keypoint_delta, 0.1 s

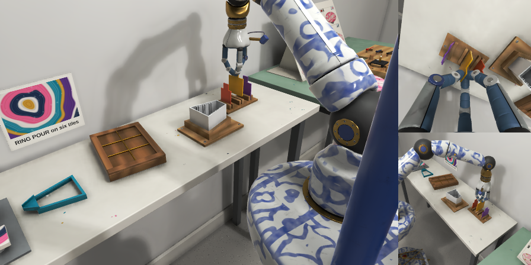R 113 366 1013, 0 100 1, -75 0 -66, 0, tips 0 -9 146, 6 5 146, -6 5 146. Base. Camera 492, -2 51 86, 100 4 0

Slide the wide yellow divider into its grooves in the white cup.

R498456497506501504494501494t500517490i483487487m516487487 B500500500
